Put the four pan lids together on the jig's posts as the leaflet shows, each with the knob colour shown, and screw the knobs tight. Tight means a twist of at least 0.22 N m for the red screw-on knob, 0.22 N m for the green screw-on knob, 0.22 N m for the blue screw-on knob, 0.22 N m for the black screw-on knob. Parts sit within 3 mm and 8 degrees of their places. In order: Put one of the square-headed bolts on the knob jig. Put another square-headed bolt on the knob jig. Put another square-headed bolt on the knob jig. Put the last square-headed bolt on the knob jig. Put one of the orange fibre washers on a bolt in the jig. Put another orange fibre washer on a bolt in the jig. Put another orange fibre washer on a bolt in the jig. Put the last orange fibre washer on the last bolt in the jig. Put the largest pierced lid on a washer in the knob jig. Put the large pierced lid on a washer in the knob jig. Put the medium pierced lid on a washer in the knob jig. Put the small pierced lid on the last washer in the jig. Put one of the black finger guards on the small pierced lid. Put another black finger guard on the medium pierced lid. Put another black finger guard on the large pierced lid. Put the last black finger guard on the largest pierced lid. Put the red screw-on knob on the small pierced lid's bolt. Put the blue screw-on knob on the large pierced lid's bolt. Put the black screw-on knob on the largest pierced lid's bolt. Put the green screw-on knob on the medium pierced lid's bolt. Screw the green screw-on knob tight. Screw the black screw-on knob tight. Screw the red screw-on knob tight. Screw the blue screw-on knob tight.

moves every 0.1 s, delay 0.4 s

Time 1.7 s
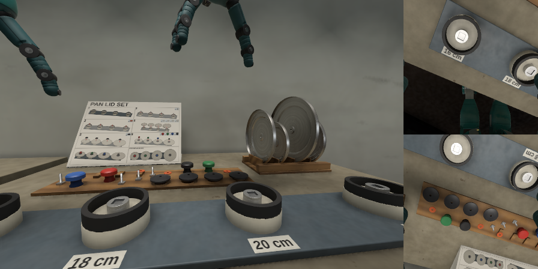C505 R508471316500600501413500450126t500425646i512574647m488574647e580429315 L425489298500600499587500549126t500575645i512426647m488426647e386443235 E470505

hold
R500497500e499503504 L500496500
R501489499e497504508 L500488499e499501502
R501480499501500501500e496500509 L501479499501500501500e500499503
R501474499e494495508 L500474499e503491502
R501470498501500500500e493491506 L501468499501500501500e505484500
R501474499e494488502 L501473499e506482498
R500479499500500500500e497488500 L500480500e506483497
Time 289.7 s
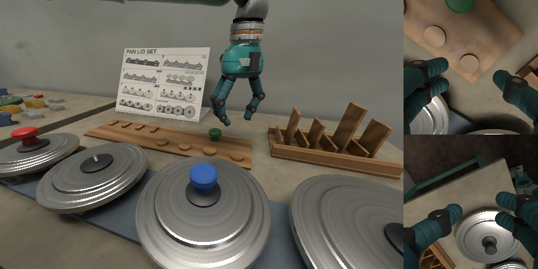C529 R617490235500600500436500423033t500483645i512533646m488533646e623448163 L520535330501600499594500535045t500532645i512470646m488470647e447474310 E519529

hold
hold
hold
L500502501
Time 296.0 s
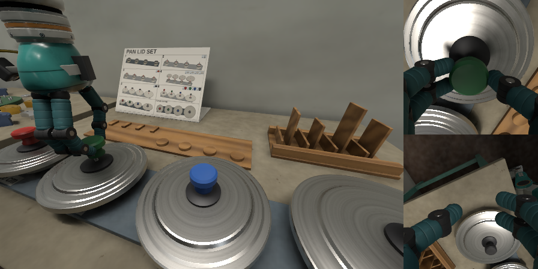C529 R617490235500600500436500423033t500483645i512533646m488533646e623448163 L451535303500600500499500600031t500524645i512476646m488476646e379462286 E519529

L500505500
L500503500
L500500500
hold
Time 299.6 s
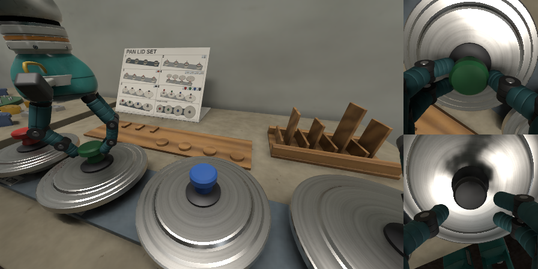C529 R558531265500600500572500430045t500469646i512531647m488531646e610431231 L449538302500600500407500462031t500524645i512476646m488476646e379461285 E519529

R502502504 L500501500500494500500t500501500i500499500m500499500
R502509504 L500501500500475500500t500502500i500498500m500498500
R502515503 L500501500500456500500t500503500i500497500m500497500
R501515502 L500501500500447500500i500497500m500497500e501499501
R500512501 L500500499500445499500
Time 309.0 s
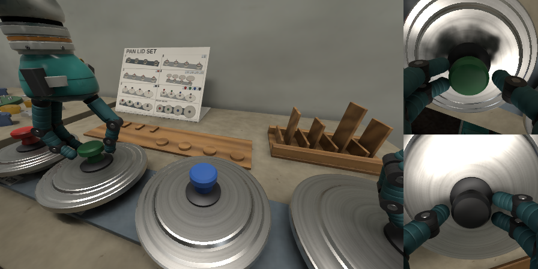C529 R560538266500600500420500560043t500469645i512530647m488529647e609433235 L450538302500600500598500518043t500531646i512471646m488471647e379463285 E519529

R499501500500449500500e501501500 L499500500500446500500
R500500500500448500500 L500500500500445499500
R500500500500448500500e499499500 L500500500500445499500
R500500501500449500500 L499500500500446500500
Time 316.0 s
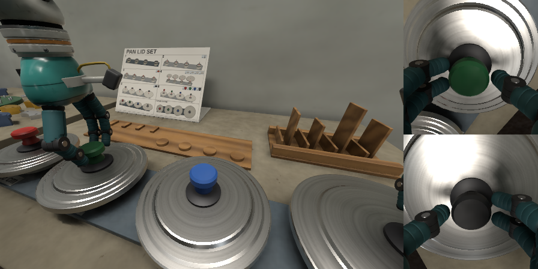C529 R559538266500600500538500593042t500470645i512529647m488529647e608433235 L450539302500600500520500402042t500530645i512471647m488471647e379463285 E519529

R501499500500446500500 L501499500500446499500
R501499500500446500500e501500499 L500499501500446499500
R500500501500445500500 L500500501500445500500
R499500501500445500500e500501500 L500501501500445500500e502499502
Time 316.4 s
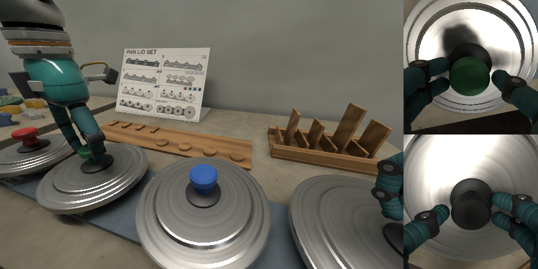C529 R560539266500600499457501591042t500470645i512529647m488529647e608434235 L450539302500600500585500448042t500530645i512471647m488471647e379463285 E519529

R500500501500446500500 L500500501500446500500
R500500501500446500500e500500500 L500499500500446500500
R500501500499446500500 L500501500500446499500
R500500500499446500500e499500501 L499500501500446499500
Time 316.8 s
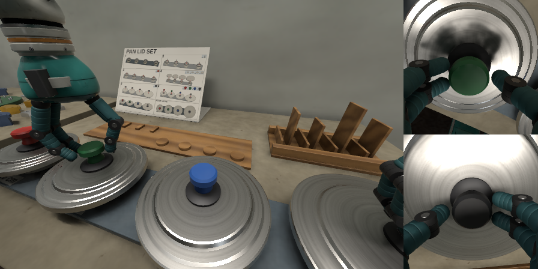C529 R560538266501600500405501530042t500470645i512529647m488529647e609434235 L450539302500600500596500527042t500530645i512471647m488471647e379463285 E519529

R500500500500446500500 L499500500500446500500
R499500500500445500500 L499500500500446500500
R499500500500445500500e501501500 L500500500500446499500
R500500500500446500500 L499500500500446499500
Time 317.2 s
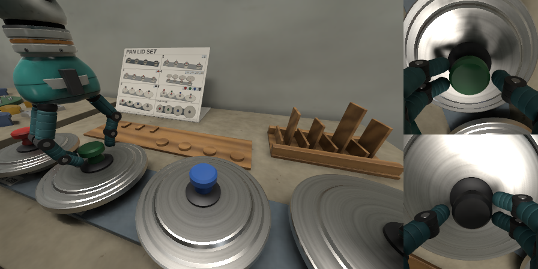C529 R560539266501600500413500450042t500470645i512529647m488529647e609435235 L450539302500600500545499589042t500530645i512471647m488471647e379463285 E519529

R500500500500446500500e500500500 L499500500500446500500e500498500
R500500500499446500500 L499500500500446500500
R499500500499446500500 L500500500500446499500
R499500499500449501500e499500500 L500500499500450499500
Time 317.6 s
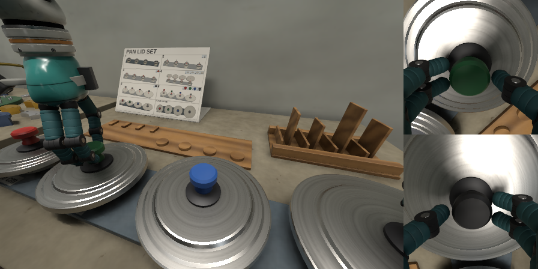C529 R560538266500600500478500402042t500470645i512529647m488529647e609435235 L450539303500600500465500594042t500530645i512471647m488471647e379464285 E519529

R500499500500468501500 L500500499500469500500
R500499500500489500500 L500500500500489500500
R500501500
L500500500
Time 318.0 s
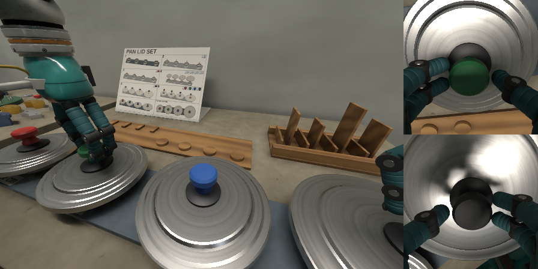C529 R559539266501600500556499417042t500470645i512529647m488529647e610436235 L450539303500600500408500539042t500530645i512471647m488471647e379464285 E519529

Rt500503500i500496500m500495500 Lt500496500i500504500m500505500
R500500500500501500500t500504500i500495500 L500500500500501500500t500495500i500505500m500506500
R500500500500503500500t500504500i500495500m500495500 L500500500500502500500
R500500500500504500500t500504500i500495500m500494500 L500500500500504500500t500495500i500505500m500506500
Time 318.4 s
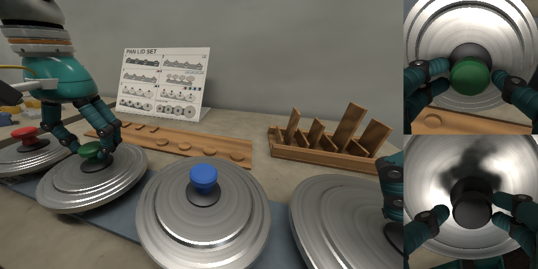C529 R559538266500600500578500437042t500470645i512529647m488529647e610435235 L450539302500600500401500511042t500530645i512471647m488471647e379464285 E519529

R500500500500505500500t500504501i500499500m500499500 L500500500500505500500t500497499i500502499m500503499
R500500500500507500500t500503499i500497499m500497499 L500500500500507500500t500491498i500506499m500507498
R500500500500513500500t500508498i500493498m500493498 L500500500500513500500t500486495i500510497m500510496
R500500500500529500500t500513495i500488496m500488496 L500500500500529501500t500484495i500511497m500512496
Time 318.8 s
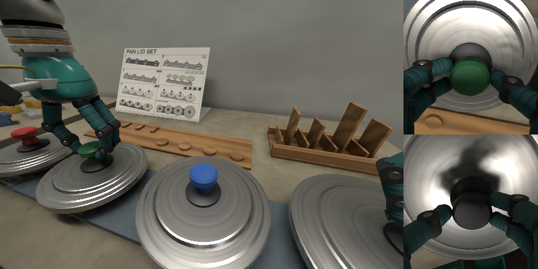C529 R559538266500600500576500435036t500473645i512526647m488526647e610435235 L450539302500600500401500513035t500527646i512474647m488475647e378464285 E519529

R500500501500544500500t500514495m500487496 L500500500500545501500t500484495i500512497m500513497
R500500501500552500500t500515495i500487497m500487496e498498501 L501500501500552500500m500513497e501497501
R500499501501553499500 L501500501500553500500
R500499500501554499500 L500500500500553501500
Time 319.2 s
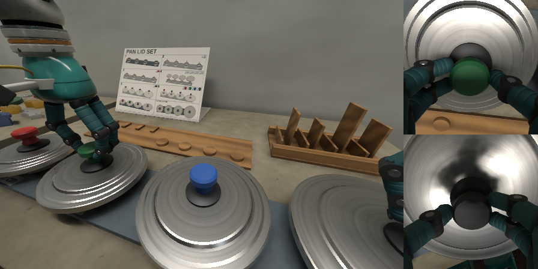C529 R559538266500600500567500426033t500474645i512525647m488525647e610435235 L450539302500600500403500526033t500525645i512475647m488476647e378464285 E519529

R500500500500554500500e499499500 L500500500500553501500
R501500500500554500500 L501500500500554501500
R501500500500554500500 L501500500500554501500
R500500500500554500500e499498500 L501500500500553501500
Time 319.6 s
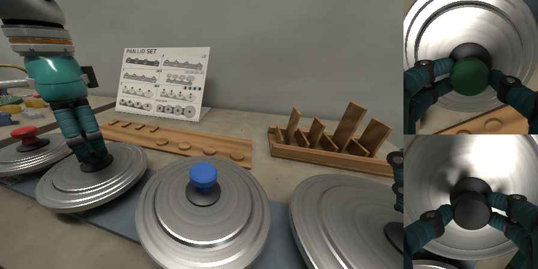C529 R560538266500600500501500400031t500475645i512524646m488524646e609435235 L450539303500600500445500584032t500525645i512476646m488476647e379463285 E519529

R500500500500553500500 L501500500500553500500
R500500500500553500500 L500500500500554500500
R500500500501554500500e499498500 L500500499500554501500e501496501
R500500500501554500500 L501500499500553501500
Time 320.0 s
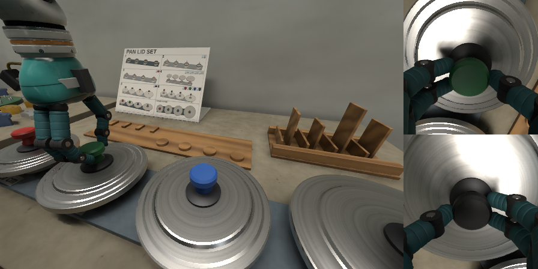C529 R560539266500600500428500431031t500475645i512524647m488524646e610435235 L450539303500600500522500597032t500525645i512476647m488476647e379464285 E519529

R500500500500553500500 L500500499500553500500
R500500500500553500500e498498501 L500500499500553500500
R500500500500554500500 L500500499500553501500
R500500500500554500500 L500500499500554501500
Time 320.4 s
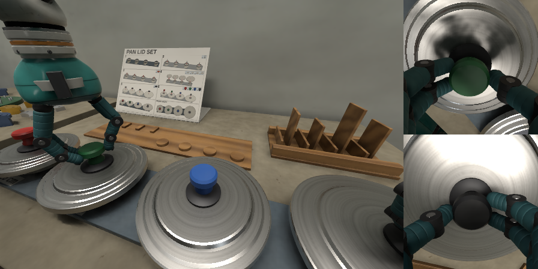C529 R560539266500600500400500504031t500475645i512524647m488524646e609434235 L450539302500600501586500551032t500525645i512476647m488476647e379463286 E519529

R500500500500553500500e499498500 L500500500500553500500
R499500500500554500500 L499500500499554500500
R499500500500553499500 L499500500500553501500
R500500500500553500500e498498501 L500500500500553501500e501496501
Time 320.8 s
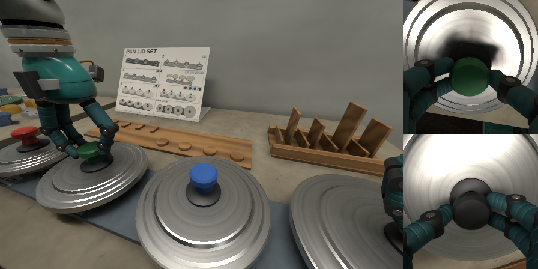C529 R560539266500600500434500575031t500475645i512524647m488524646e609434235 L450539302500600501596500473032t500525645i512476647m488476647e379463285 E519529

R500500501500554500500 L500500500500553500500
R500500501500554500500 L499500500500554500500
R499500500500553500500 L499500500500553501500
R499500500500553500500e497497501 L500500500500553501500
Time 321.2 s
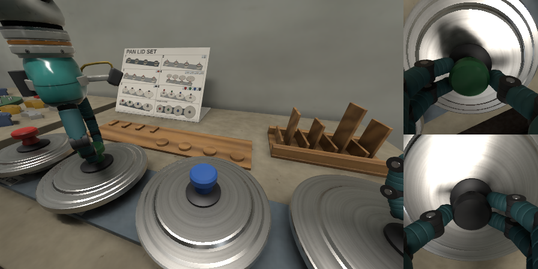C529 R559539266500600500509500600031t500475645i512524647m488524646e608434235 L450539302500600501547500412032t500525645i512476647m488476647e379463285 E519529

R500500501500553499500 L500500501499553501500
R500500501500554499500 L499500501499553501500
R500500500500550500500 L500500500500550500500
R500500500501531500500 L500500500500531500500
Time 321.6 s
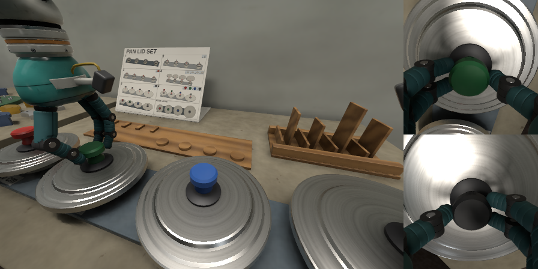C529 R559539266500600500579501562031t500475645i512524647m488524646e608433235 L450539302500600501469501405032t500525645i512476647m488476647e379461285 E519529

R499500500500511500500 L500500500500511500500
hold
hold
R500500500500498500500t500511497i500491497m500491498e498497501 L500500500500498500500t500489496i500509497m500510497
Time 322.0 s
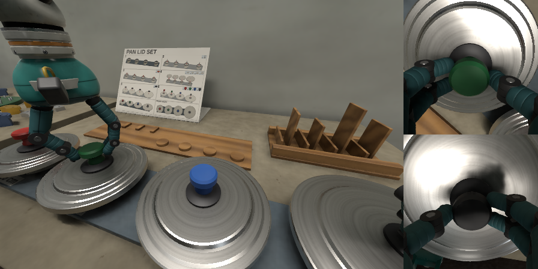C529 R559539266500600500599500488031t500475645i512524647m488524646e607433236 L450539302500600500411500455032t500525645i512476647m488476647e379462285 E519529

R500500500500493500500t500504499i500497499m500497499 L500500500500493500500t500496499i500503499m500503499
R500500500500475500500t500499500i500501500m500501500 L500500500500475500500t500501500i500499500m500499500e501497501
R500500500500456500500t500498500i500502500m500502500 L500500499500456500500t500502500i500498500m500498500
R500500499500447501500t500497500i500503500m500503500e502501498 L500500499500447499500t500503500i500497500m500497500
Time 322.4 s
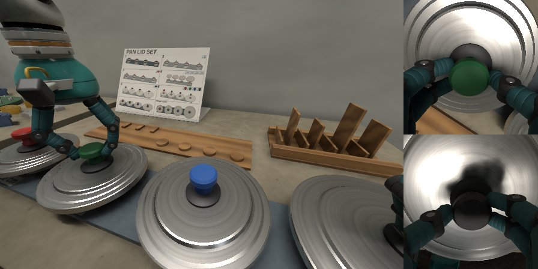C529 R559539266500600499598500478031t500475645i512524647m488524646e607433236 L449539302500600500407500464032t500525645i512476647m488476647e379462285 E519529

R500500499500446501500t500497500i500503500m500503500 L500501499500446499500t500504500i500496500m500496500
R500500500500446500500t500497500m500503500 L500500500500446500500
R501501500500446500500i500503500e501502500 L501500500500446500500m500497500
R501500500500446500500i500502500 L501500500500446499500m500499500
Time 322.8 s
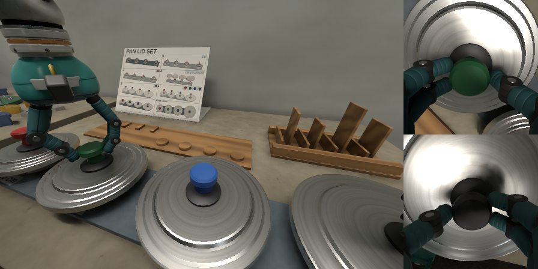C529 R559539266500600500599500515035t500473645i512525647m488526647e607432236 L450539302500600500427500432035t500527645i512474647m488474647e379461285 E519529

R501500500500446500500e500501500 L501500500500446499500
R501500500500446500500 L501500500500446500500
R500500500500445500500e500500500 L501500500500446500500
R500500500499446500500 L501500500501446500500
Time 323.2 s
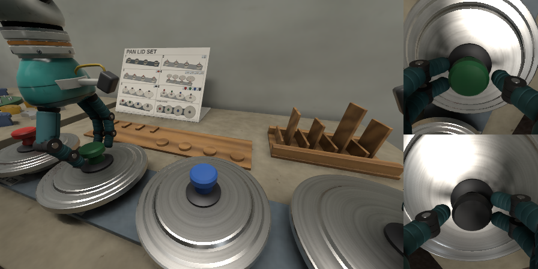C529 R559539266500600500556500583041t500470645i512528647m488529647e608433235 L450539302500600500500500400042t500530645i512471647m488471647e379462285 E519529

R501499500499446500500 L500500501501445500500e501498501
R501500500500446500500 L500500501500446499500
R500500500500446500500e500499500 L500499501500446499500
R500500501500445500500 L500500500500446499500
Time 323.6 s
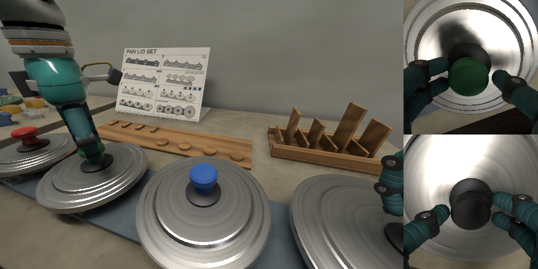C529 R560539266500600500477500597042t500470645i512530647m488529647e608433235 L450539302500600500573500432043t500530645i512471647m488470647e379463285 E519529

R500500501500445501500 L500500501500446500500
R500500501500446500500e500500500 L500500501500446500500
R500500501500446500500 L500500500500445499500
R500500500500446500500 L500501500500446499500
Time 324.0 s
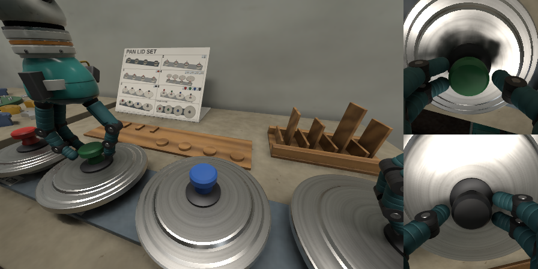C529 R560539266501600500413501550042t500470645i512530647m488529647e609434235 L450539302500600500600500507043t500530645i512470647m488470647e379463286 E519529

R500500500500446500500e500500500 L499501500500446500500
R500500500499445500500 L500500501500446500500
R499500500499445500500 L499499501500445500500e500498500
R499500501500446500500 L499500500500446500500
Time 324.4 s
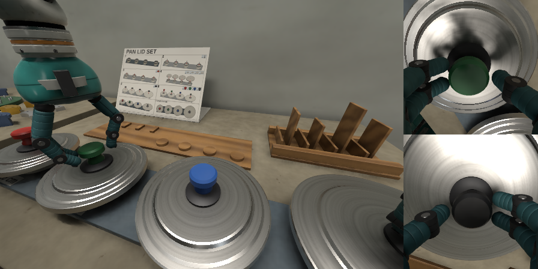C529 R560539266500600500405500469042t500470645i512530647m488529647e609435235 L450539302500600500562500579043t500530645i512470647m488470647e379464285 E519529

R500500500500446500500e500500500 L499500500501446499500
R500501499500446500500 L500500500500446499500
R499500500500446500500e500499500 L500500500500446499500
R499500500500445500500 L499501499500445500500
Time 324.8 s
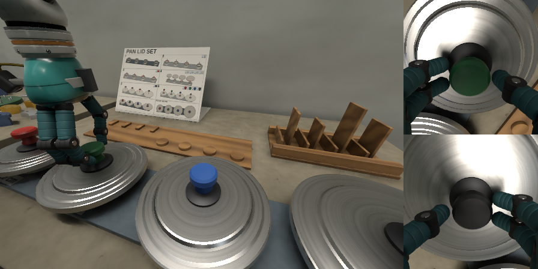C529 R560539266500600500458500409042t500470645i512530647m488529647e609435235 L450539303499600500485500599043t500530645i512470647m488470647e379464285 E519529

R500499500500449501500e500499499 L499500499500449500500
R500500499500468501500 L500500500500468500500
R500500500500489500500 L500500500500489500500
hold
